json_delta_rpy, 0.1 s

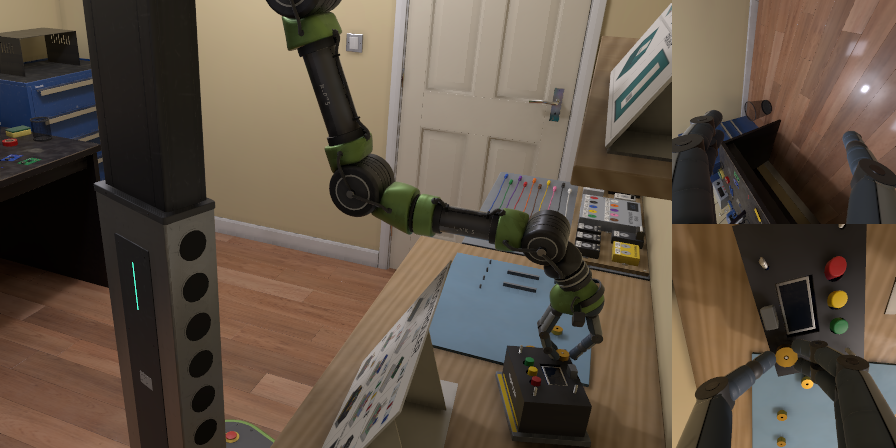R 253 -732 953, 1 1 -100, -50 87 0, 17, tips 0 -17 145, 12 17 147, -12 17 147. L 216 647 917, 54 41 -74, -62 -40 -67, 126, tips 0 75 145, 12 -74 147, -12 -74 147. Base. Camera -750 -1027 1620, 69 59 -41, 66 -75 3

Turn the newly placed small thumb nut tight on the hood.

{"right": {"position": {"x": -0.1, "y": 0.9, "z": 0.3}, "rotation": {"roll": 0.1, "pitch": 0.1, "yaw": 10.8}, "grip": 0.18, "thumb": {"thumb_x": 0.0, "thumb_y": -1.1, "thumb_z": 0.1}, "index": {"index_x": 0.0, "index_y": 1.1, "index_z": 0.2}, "middle": {"middle_x": 0.0, "middle_y": 1.2, "middle_z": 0.1}}}
